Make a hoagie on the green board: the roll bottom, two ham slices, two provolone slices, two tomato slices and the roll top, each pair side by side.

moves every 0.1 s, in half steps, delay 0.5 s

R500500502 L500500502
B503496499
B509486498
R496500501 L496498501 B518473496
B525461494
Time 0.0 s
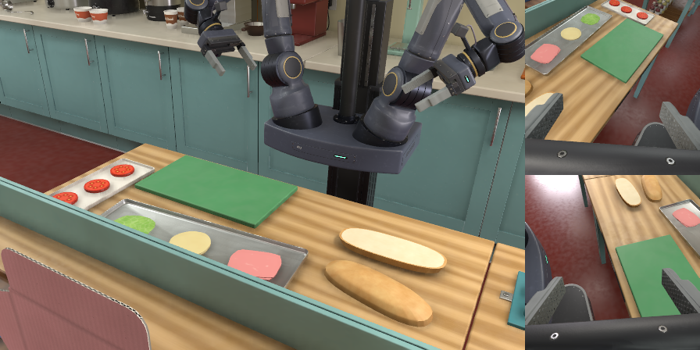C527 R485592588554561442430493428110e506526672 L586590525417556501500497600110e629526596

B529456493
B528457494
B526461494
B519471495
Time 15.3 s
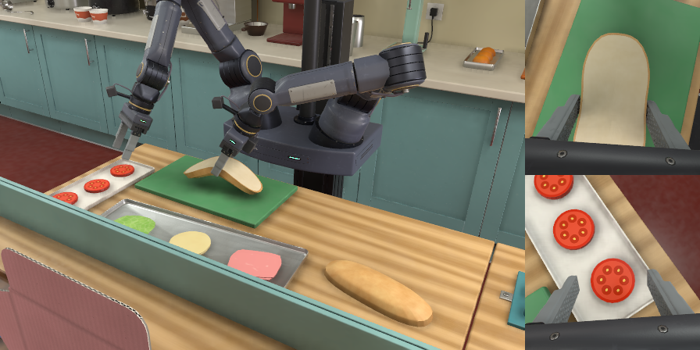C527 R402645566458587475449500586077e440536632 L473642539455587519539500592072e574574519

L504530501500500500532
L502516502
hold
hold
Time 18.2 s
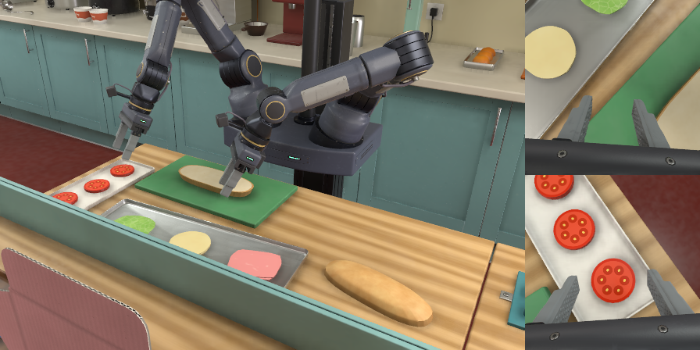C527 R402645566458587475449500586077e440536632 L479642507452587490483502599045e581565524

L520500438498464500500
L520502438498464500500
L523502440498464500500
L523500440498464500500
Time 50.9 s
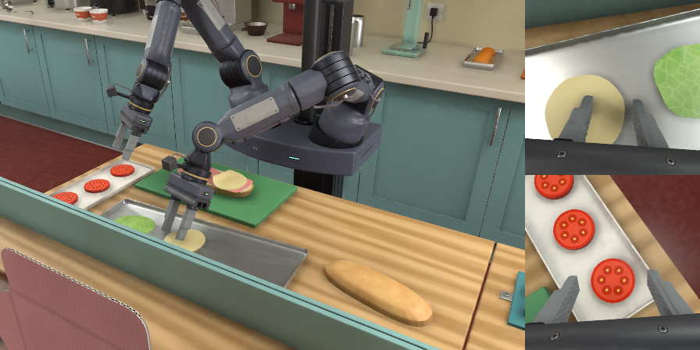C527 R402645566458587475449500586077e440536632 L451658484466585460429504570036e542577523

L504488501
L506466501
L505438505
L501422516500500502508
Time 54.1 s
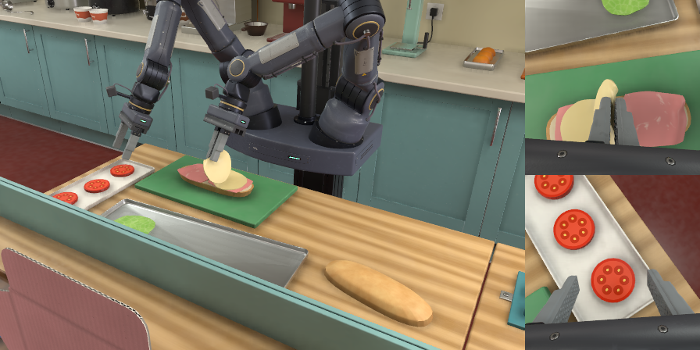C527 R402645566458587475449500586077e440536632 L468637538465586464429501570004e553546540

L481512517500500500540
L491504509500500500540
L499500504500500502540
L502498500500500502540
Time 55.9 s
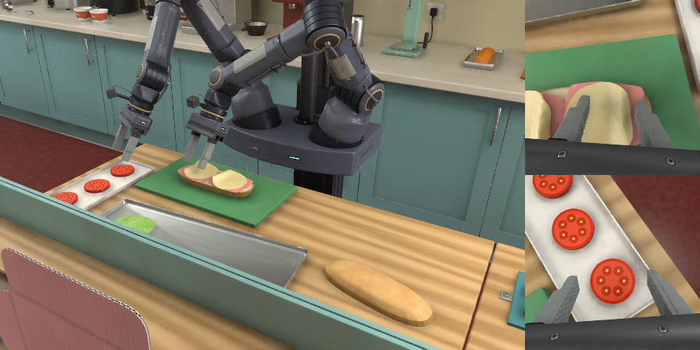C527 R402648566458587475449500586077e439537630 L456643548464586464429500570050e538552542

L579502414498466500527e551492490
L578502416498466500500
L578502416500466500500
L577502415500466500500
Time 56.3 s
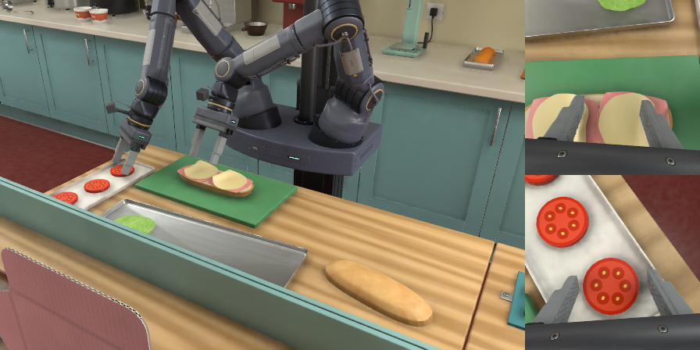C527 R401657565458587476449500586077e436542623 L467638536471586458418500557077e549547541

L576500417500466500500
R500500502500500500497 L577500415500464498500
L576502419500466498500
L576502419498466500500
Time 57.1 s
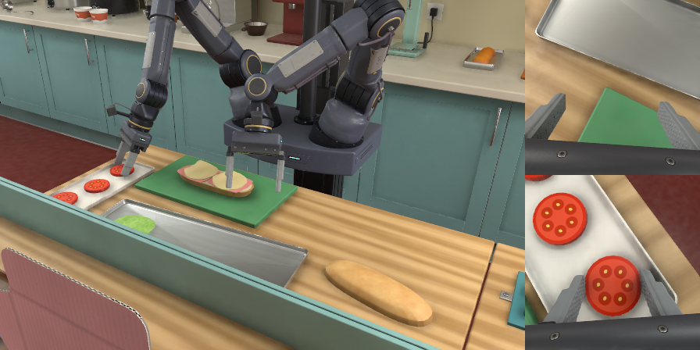C527 R401658566458588475449500586062e436542623 L500639499496586450400500509104e567545539

R502498500 L576502419498468498500e515522481
R502490500 L576500421498468498500
R500478500 L576502421500466500500
R502460500498498500500 L574502421500466500500
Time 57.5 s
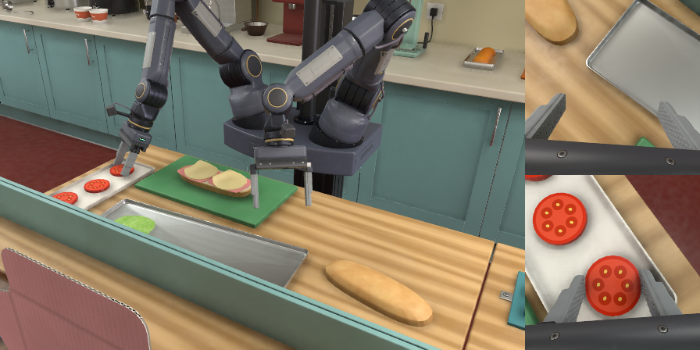C527 R401658566458588475449500586062e436542623 L517640481509586450401500483104e573547537

R508446499498494500500 L578502418498464500500
R513444496500486502500 L576500421498466500500
R517452493500482500500 L577500423498468500500
R515470493500484500500 L564500433500472500500
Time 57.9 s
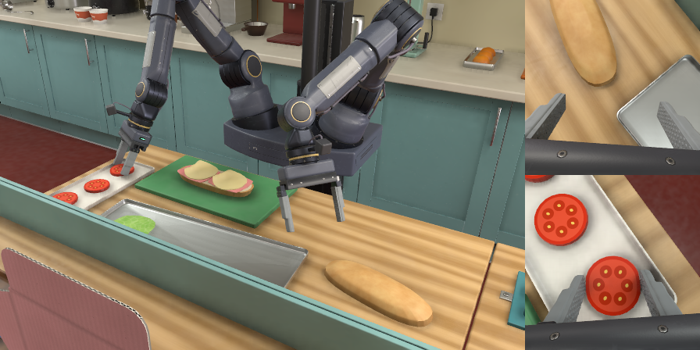C527 R401656565458588476449500586062e436541624 L533640463521586453409500460104e576552533

R510482496500490500500 L555500442500476498500
L545500454498480498500
R502496502 L533500468498486500500
L517498483498492500500
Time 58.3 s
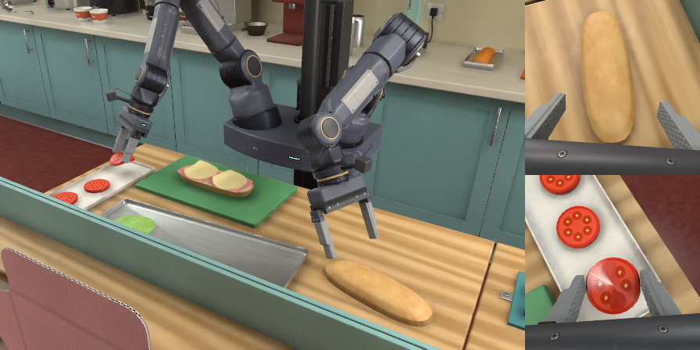C527 R403645564460587471442500581062e440536633 L550641446532586460422500437104e576560526

R500498502 L505498495
hold
L500498502500500500500
hold
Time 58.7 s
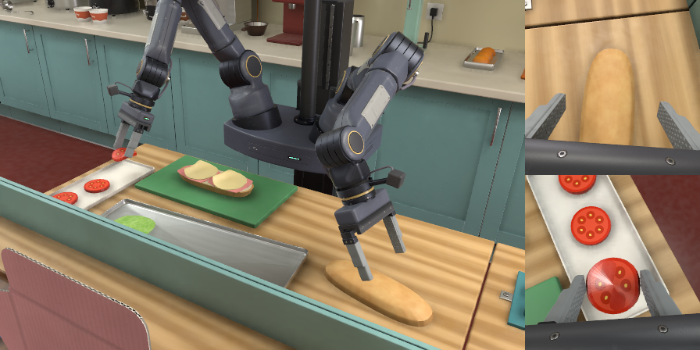C527 R404643563462587470438500578062e440536635 L560641436538586465432500427104e575566522

hold
hold
hold
hold
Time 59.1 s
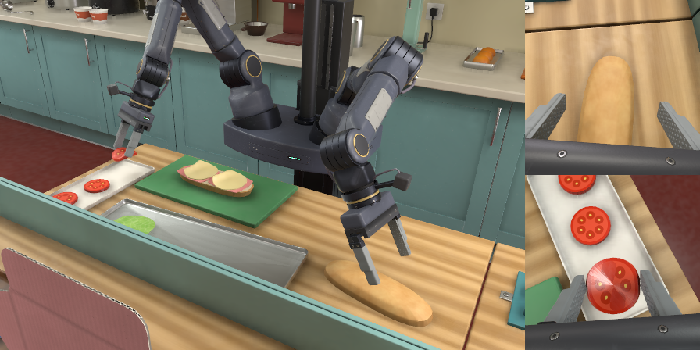C527 R404643564462587470438500579062e440536635 L561641435539585465433500425104e574568521

L498496502
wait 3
R512498498500498500500
R527496492500496500500
R550494482500494500500
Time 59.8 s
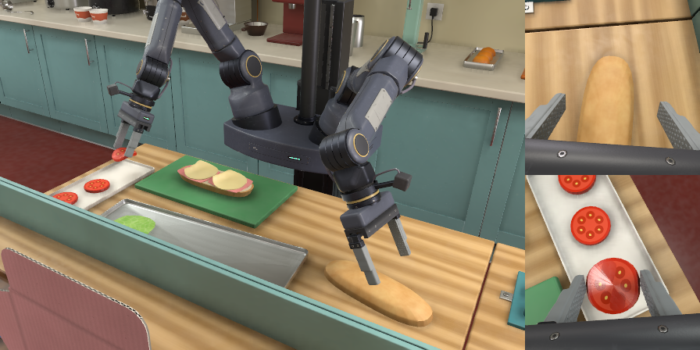C527 R404643564462587470438500579061e440536635 L561641435539586466433500425104e574568521

R569494475500492500500
R584494470500488500500
R592494467500488500500
R597492464500488500500
R597492464500488500500
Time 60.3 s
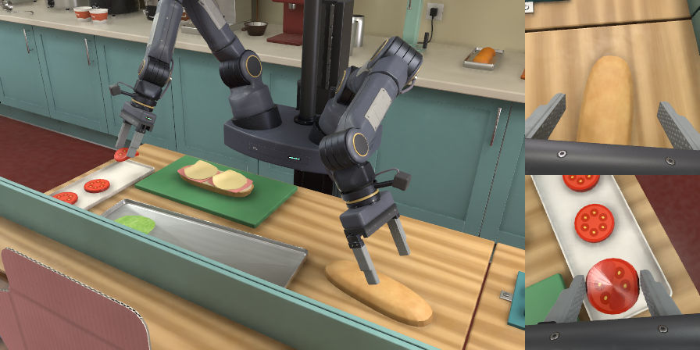C527 R408643562462587469437500577061e442535634 L561641435539586466433500425104e574568521

R597492464500488500500
R597492464500488498500
R596494464500488498500
R596492464500486500500
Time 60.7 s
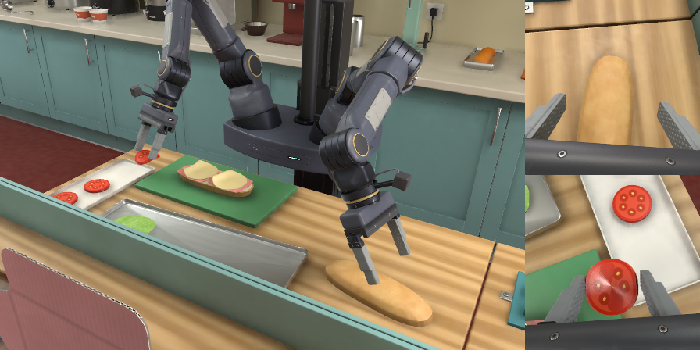C527 R424642556464587467431500573061e444534631 L561641435539586466433500425104e574568521

R597492464500486500500
R598492466500488500500
R594496467500488500500
R584504470500488498500
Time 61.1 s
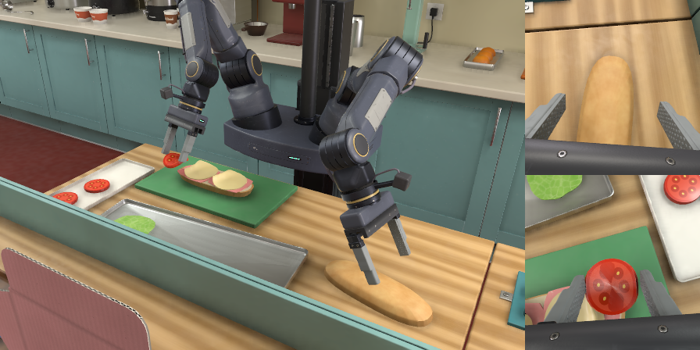C527 R447640547468587463424500566061e450534621 L561641435539586466433500425104e574568521

R556520481
R529532491498496500500
R510534498
R502526502500500500514
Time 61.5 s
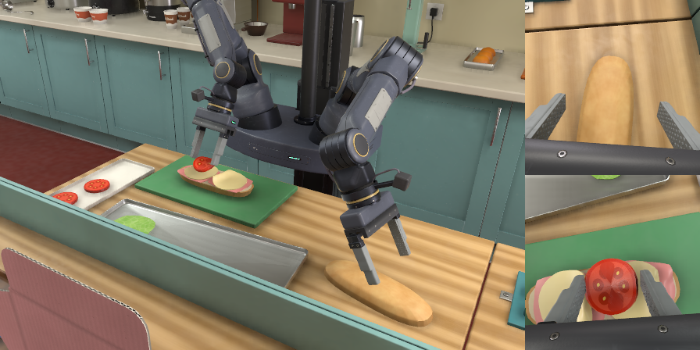C527 R468639539471587461419499558061e456536611 L561641435539586466433500425104e574568521

R500514502
hold
hold
hold
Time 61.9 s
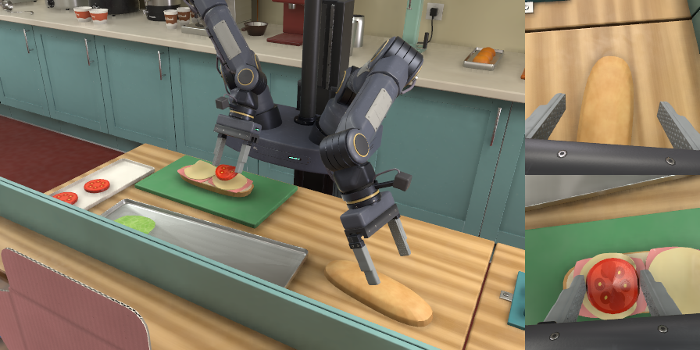C527 R479643535473587459416500554061e460538605 L561641435539586466433500425104e574568521

hold
hold
hold
R498486502
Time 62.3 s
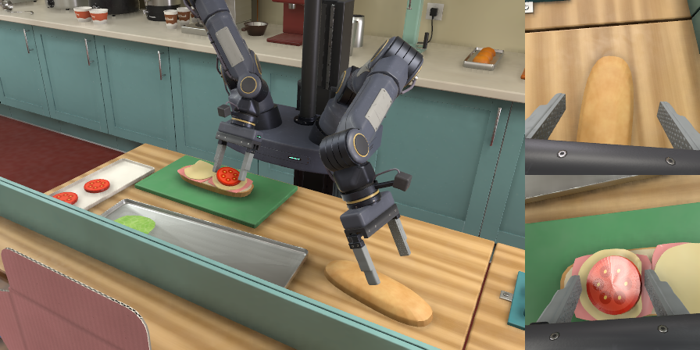C527 R479646535473587460416499554075e461539602 L561641435539586466433500425104e574568521

R494472503
R479456506
R459450507500502500500
R427468510498504500500
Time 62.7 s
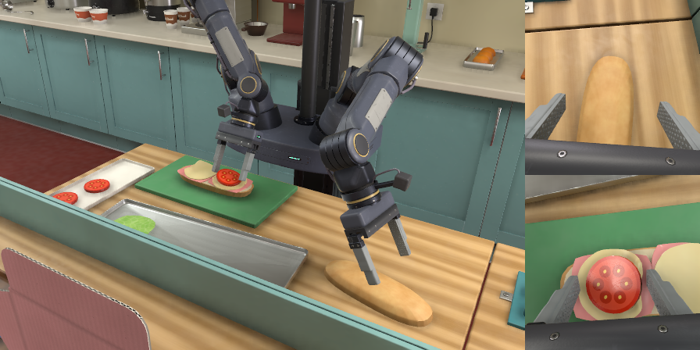C527 R479646535473587460416500554075e461539602 L561641435539586466433500425104e574568521

R405496511498506500500
R393508513500506500500
R391508514500506500500
R389508514498506500500
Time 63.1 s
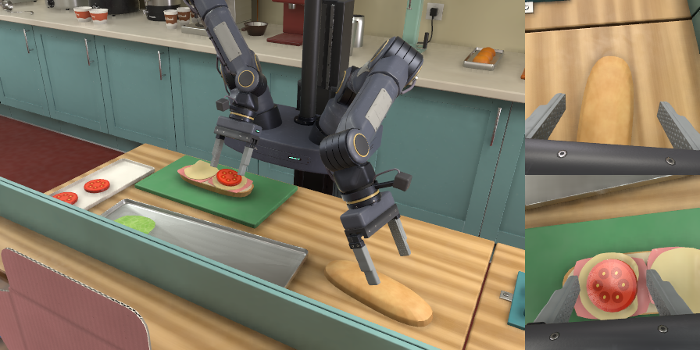C527 R478641535473588460416500554075e459537606 L561641434539586466433500425104e574568521

R390508512498506500500
R393508513500506502500
R393508513498506502500
R391508514498506500500
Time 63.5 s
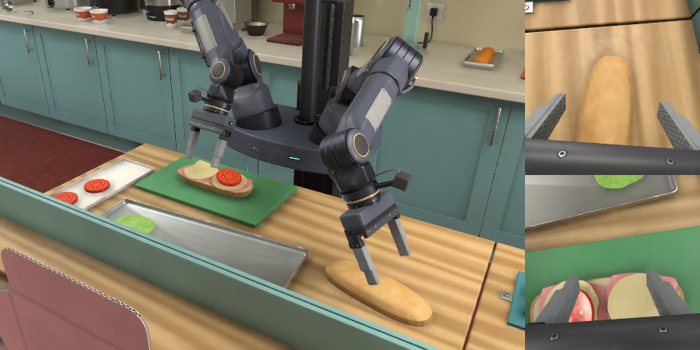C527 R459638537472587460418500557075e451536615 L561641435539586466433500425104e574568521

R390508512498506500500
R394508511498506500500
R395508513500506502500
R401506512500506502500
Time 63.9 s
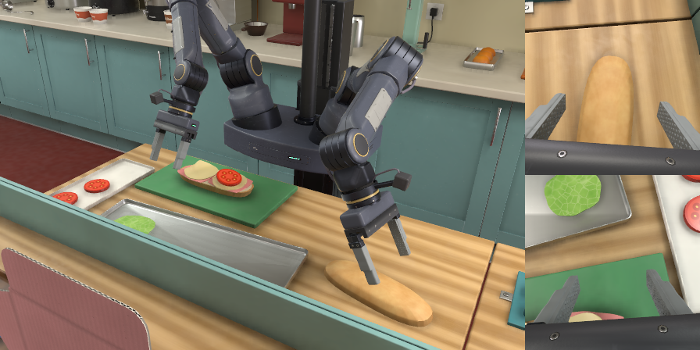C527 R435640539470587461420500561075e444537620 L561641435539586466433500425104e574568521

R413506512
R437504508498504500500
R458502505
R480498503
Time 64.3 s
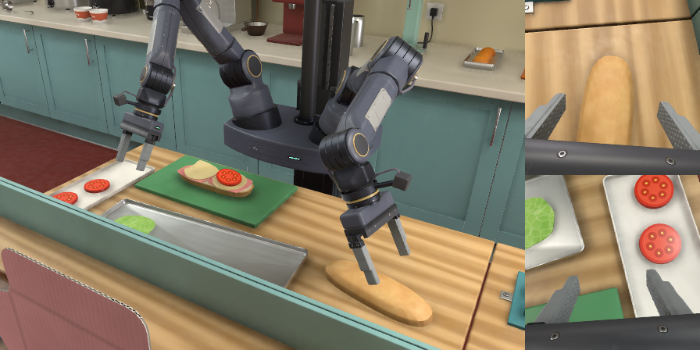C527 R409643542468587462424500565075e435542624 L561641435539586466433500425104e574568521

R494498503
R500498502
hold
R500502502
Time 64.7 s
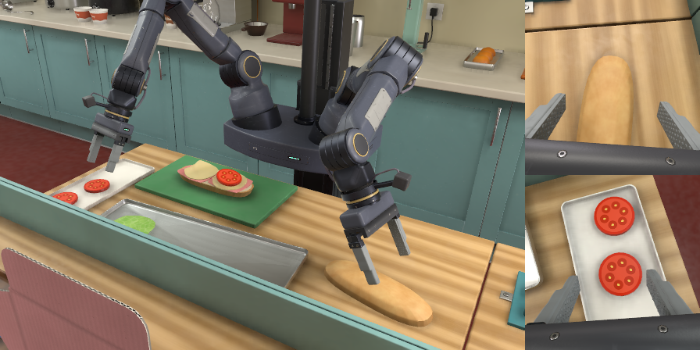C527 R394644543467587463425500567075e430546626 L561641435539586466433500425104e574568521

R498512500
R498526498
R495544497
R495554497
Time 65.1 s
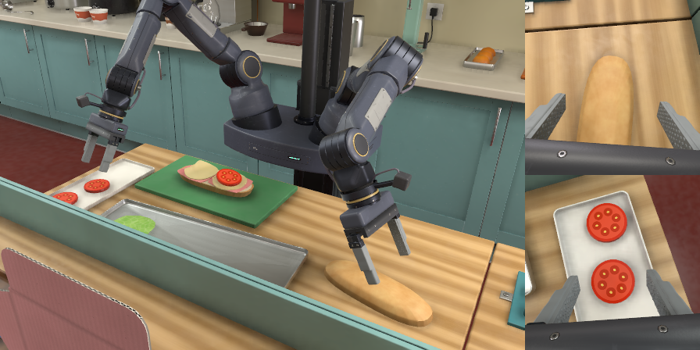C527 R391644543466586463426500567075e429547626 L561641435539586466433500425104e574568521

R498550498
R500534500
R502516502
hold
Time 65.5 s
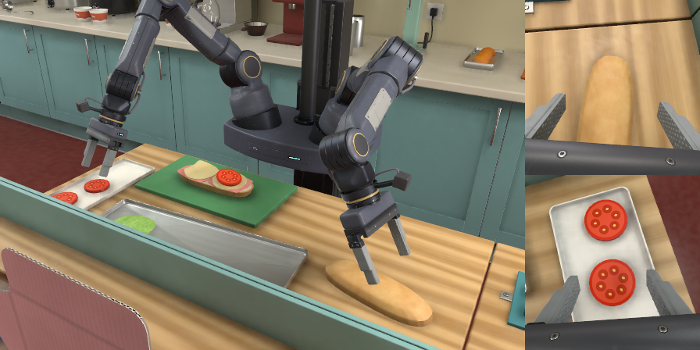C527 R390650543466586463426500567075e427549623 L561641435539586466433500425104e574568521

hold
R500500502500500500487
hold
hold
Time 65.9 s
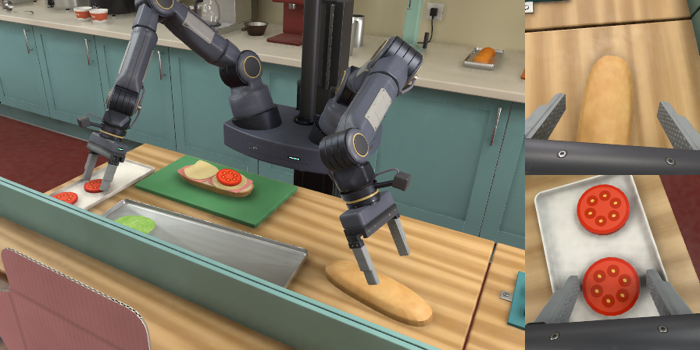C527 R390658542466586463426500567075e426552619 L561641435539586466433500425104e574568521

hold
hold
hold
R500498502
R500490502
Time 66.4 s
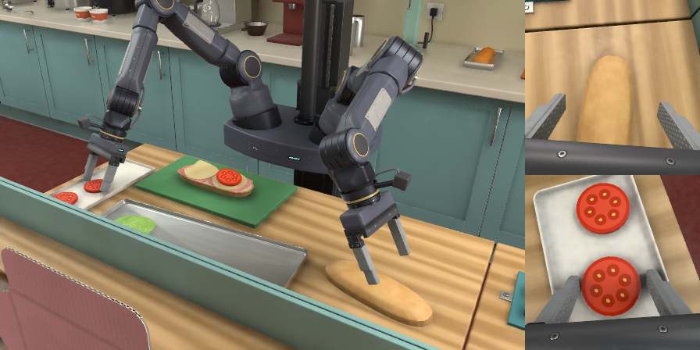C527 R390658542466586463426500567065e426553618 L561641435539586466433500425104e574568521

R500478502
R504458501500498500500
R509446503500494500500
R514444500500486500500
R518452501500480500500
R516468501500484500500
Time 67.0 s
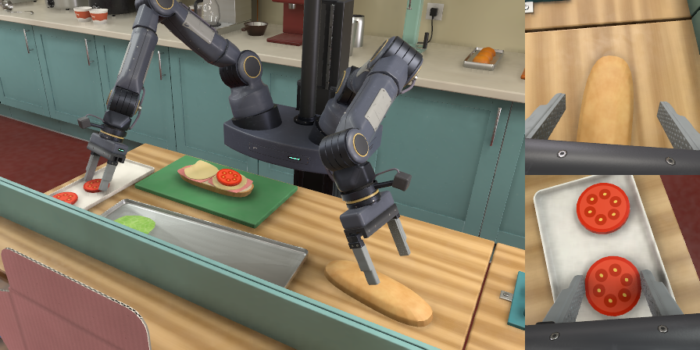C527 R390657542466586463426500567063e426552619 L561641435539586466433500425104e574568521

R512480500498490500500
hold
R502496502500498500500
hold
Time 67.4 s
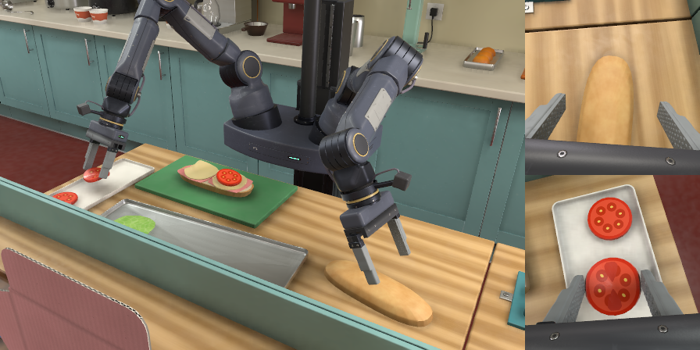C527 R392646542469586460421500562063e427548627 L561641435539586466433500425104e574568521

hold
R512498502
R527498504
R549494504
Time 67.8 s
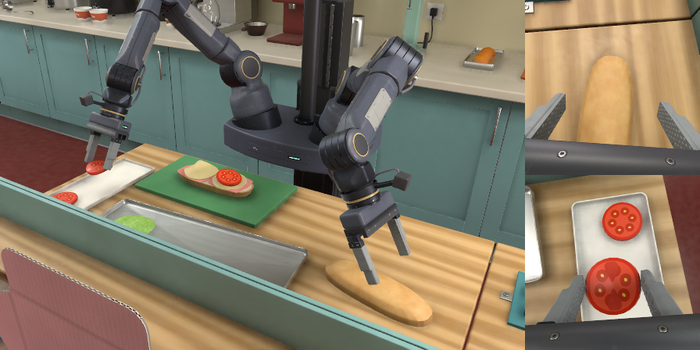C527 R394643542471586458417500556063e427547629 L561641435539586466433500425104e574568521

R568492505
R588492506502500498500
R599492508502498498500
R601492508502498500500
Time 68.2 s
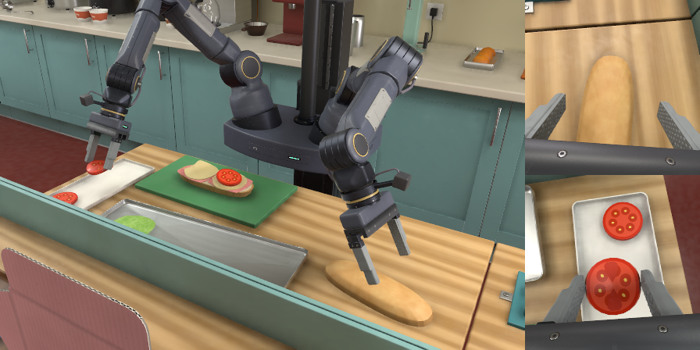C527 R396643542472586458417500556063e428546629 L561641435539586466433500425104e574568521

R603492508
R601490508
R599492510502500498500
R599492508502498498500
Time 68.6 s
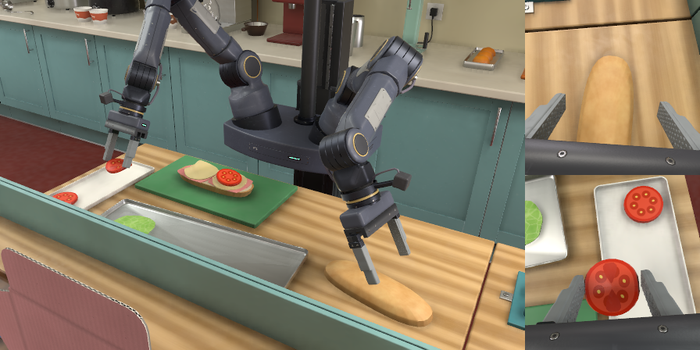C527 R411642543472587459417500556063e436540628 L561641435539586466433500425104e574568521

R599492508
R599496508
R586504508502500498500
R558520505
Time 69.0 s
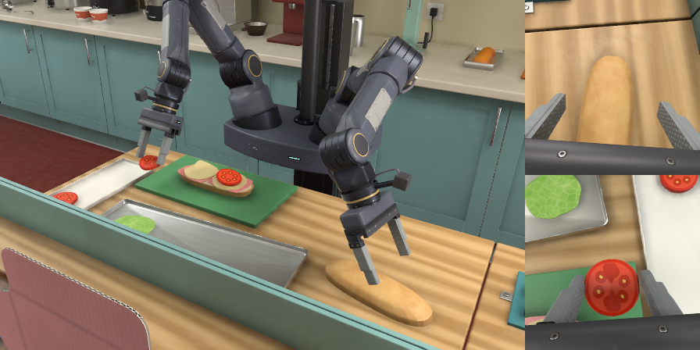C527 R433640545472587459417500555063e444536627 L561641435539586466433500425104e574568521

R531534503
R511536502500498500500
R503526504500498500512
R501514504
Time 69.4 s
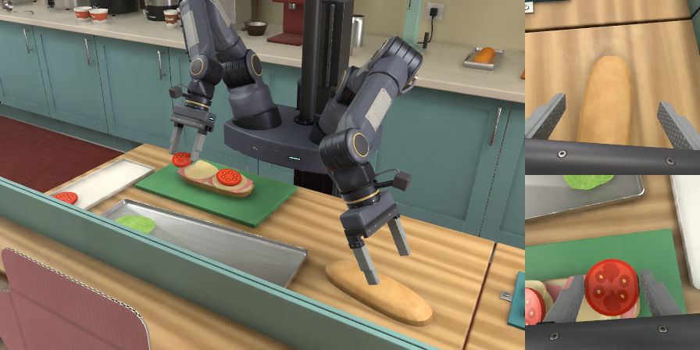C527 R452639546473587459416500554063e448534624 L561641435539586466433500425104e574568521

hold
hold
hold
hold
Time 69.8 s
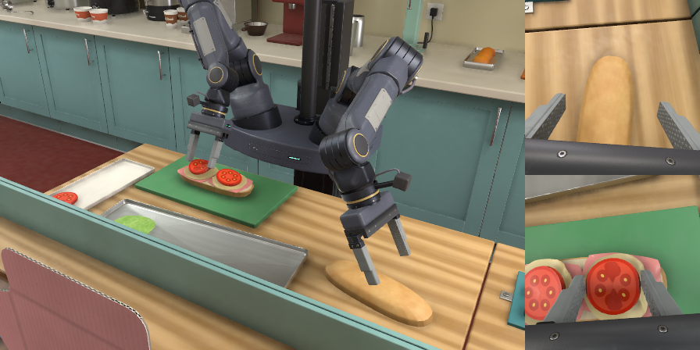C527 R460645547474588460416500554063e450536616 L561641434539586466433500425104e574568521

hold
hold
R500486502 L495508509
R497470505 L488522516500502500500
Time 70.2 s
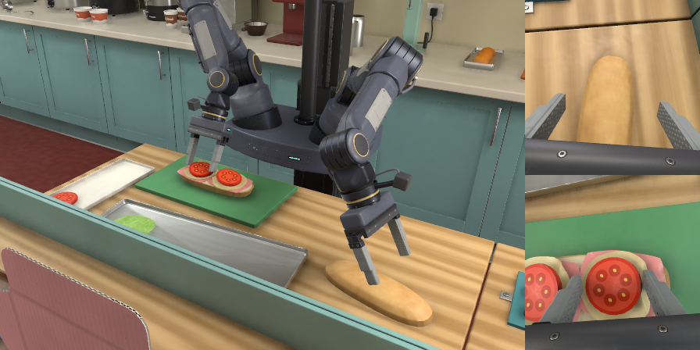C527 R460647547474588460416500554075e450536616 L561641435539586466433500425104e574568521

R486452512500502500500 L483538521500506500500
R471444523500506500500 L483550523500506500500
R446458541498510500500 L490550516
R424476557498512500500 L495546507
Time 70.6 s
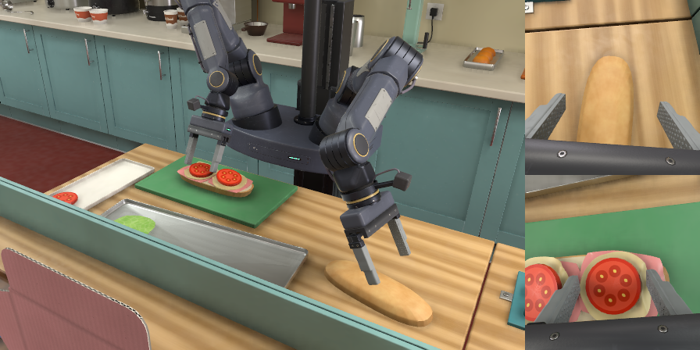C527 R460646547474588460416500554075e450536616 L561641435539586466433500425104e574568521

R415486562500514500500 L498538502
R411486565500516502500 L500530502500500500467
R413486565500516502500 L500514502
R414486567500516502500
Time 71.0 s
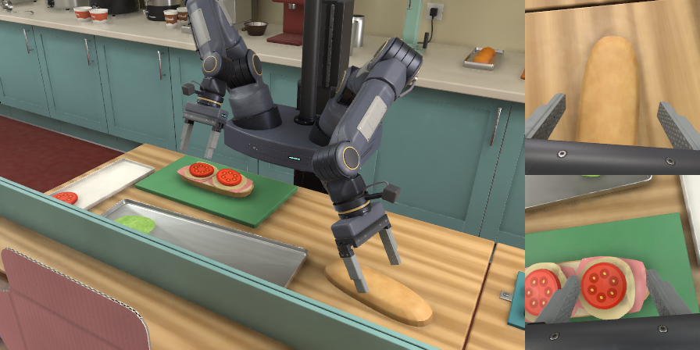C527 R455636550473588460417500556075e450533625 L558651439538586465431500428104e574569521

R414486567498514500500
R415488564498514500500
R421488560500514502500
R428488554500514502500
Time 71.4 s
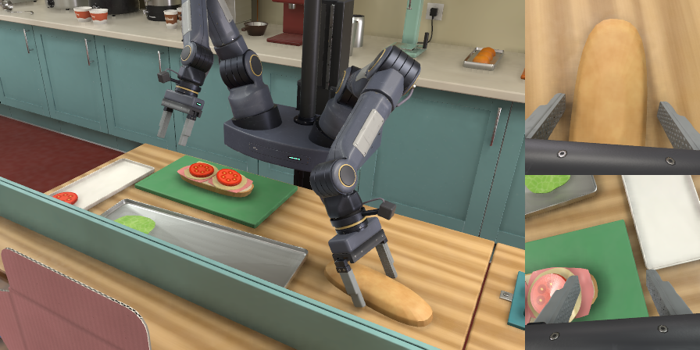C527 R435633565468587463425500566075e451529645 L557659439538586465431500427104e573573519

R450490539
R468494526500506500500 L500498502500500500497
R486498512
R495498505
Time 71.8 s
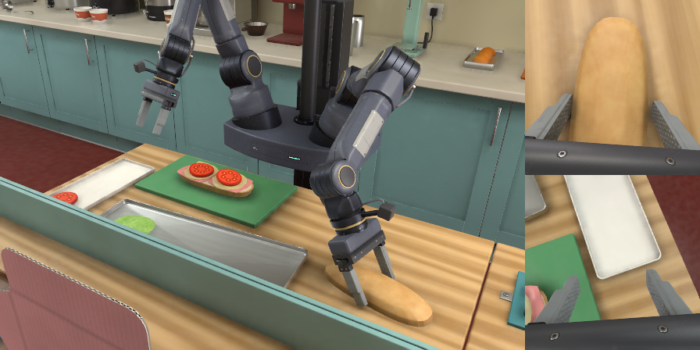C527 R418631576464587466431500573075e453529653 L557659439538586465431500427082e573573519

hold
hold
hold
L500496502
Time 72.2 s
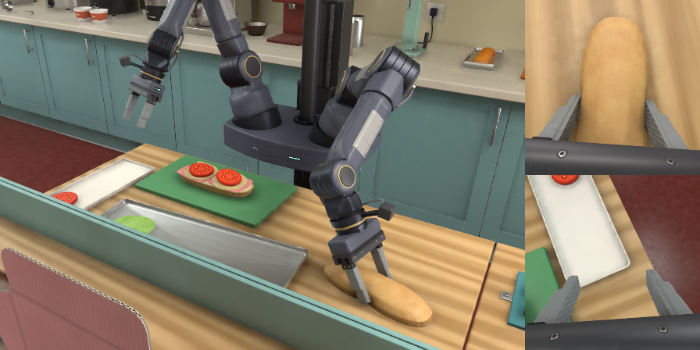C527 R408629584462587468436500577075e455528657 L557659439538586465431500427069e573573519

L500488502
L500478502
L500460502
L500446502
L498436502498504500500
L497432507498508500503
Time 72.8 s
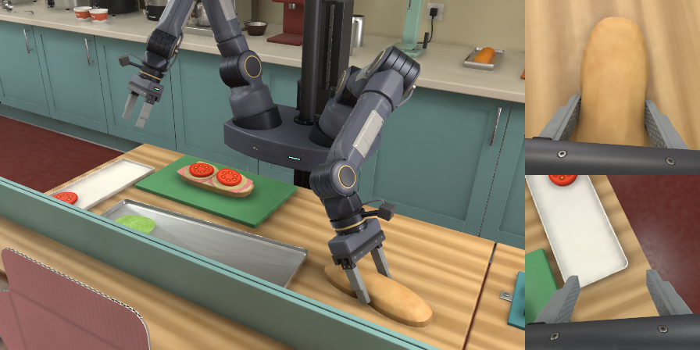C527 R408629584462587468436500577075e455528657 L557658439538586465431501427069e573573519

L492434511500514500500
L488438512500518500500
L490454512500516500500
L495470507500510500497
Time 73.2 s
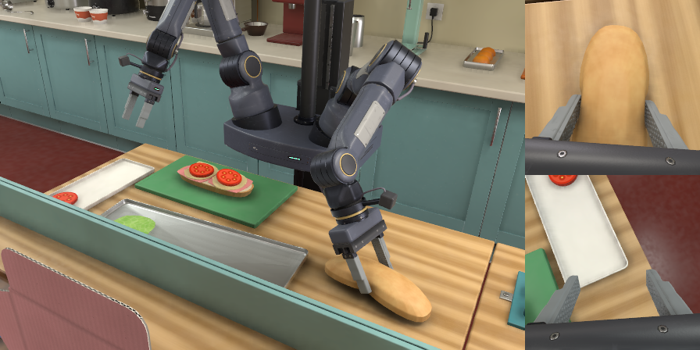C527 R408629584462587468436500577075e455528657 L557649439538586464431500428069e574568521

L499484504
hold
L500498502500500500508
hold
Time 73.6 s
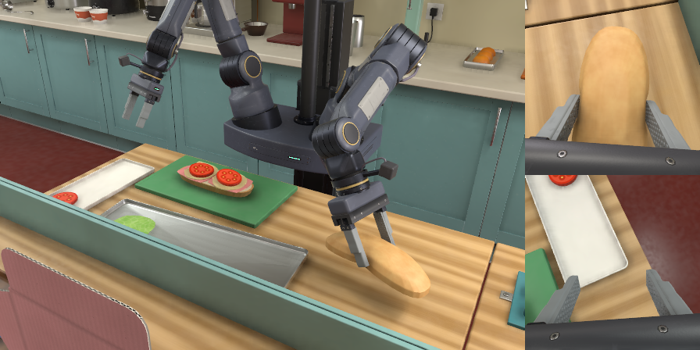C527 R408629584462587468436500577075e455528657 L555636441533585460423500436073e577560526

hold
hold
hold
L495498507500504500500
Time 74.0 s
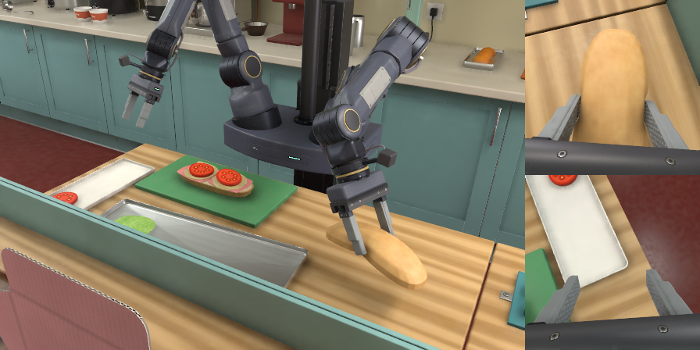C527 R408629584462587468436500577075e455528657 L554634441532586459421500438070e578559527

L488498514500510500500
L480498526500520500500
L471498535500528500500
L464496540500534500500
L458496543500536500500
L457498547500538500500
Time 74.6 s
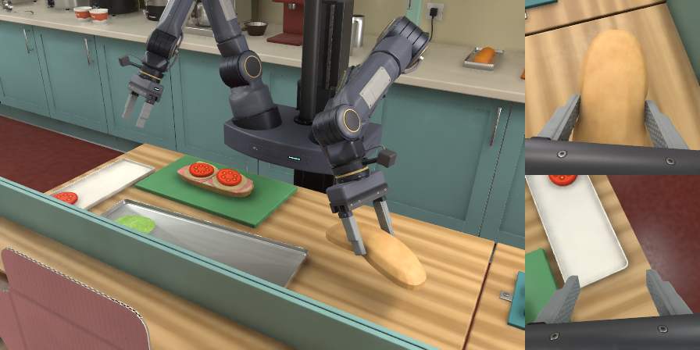C527 R408629583462587468436500577075e455528657 L554634442531586459420500440071e578558528

L459498547502538500500
L459496545502538502500
L457496547502538502500
L459498547500536500500
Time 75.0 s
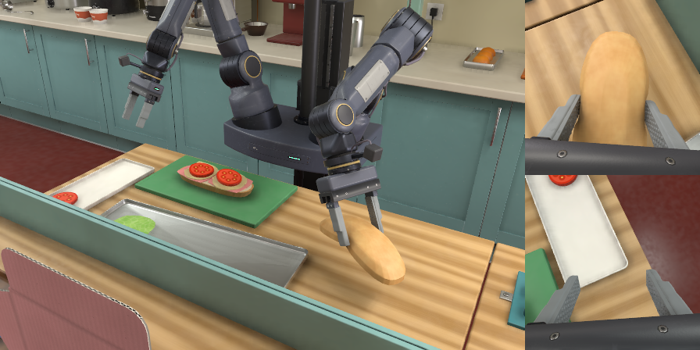C527 R408629584462587468436500577075e455528657 L547634449522586453409500458071e582553532

L459498547500536500500
L459496547500538500500
L457498549502538500500
L457498549502538502500
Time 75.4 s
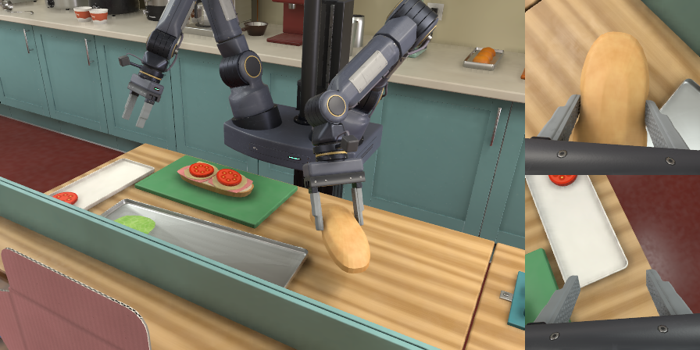C527 R408629584462587468436500577075e455528657 L539634457510586450402501482071e584549536

L459498549500538502500
L461496547500538500500
L459496549500536500500
L459498549502536500500
